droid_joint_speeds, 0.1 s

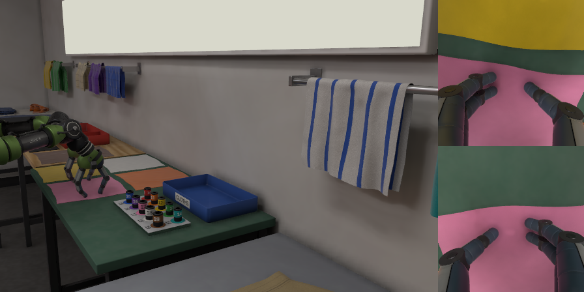R joints -26 -14 110 -20 -60 -148, 410 -98 17, 0 0 -100, -100 3 0, 39, tips 0 -27 146, 12 28 147, -12 29 147. L joints -26 -13 108 -19 -60 -150, 419 90 18, 0 0 -100, 100 0 0, 39, tips 0 28 146, 12 -29 147, -12 -27 147. Torso joints 717. Base. Camera 41 -1515 487, 53 82 -21, 84 -54 0

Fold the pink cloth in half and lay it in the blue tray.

[0.00, 0.00, 0.00, 0.00, 0.00, 0.00, 0.84, 0.000, 0.017, 0.000, 0.000, -0.015, 0.001, 0.000, 0.015, 0.002, 0.00, 0.00, 0.00, 0.00, 0.00, 0.00, 0.84, 0.000, -0.015, 0.001, 0.000, -0.018, 0.001, 0.000, 0.013, 0.000, 0.000, 0.000, 0.000, 0.00]
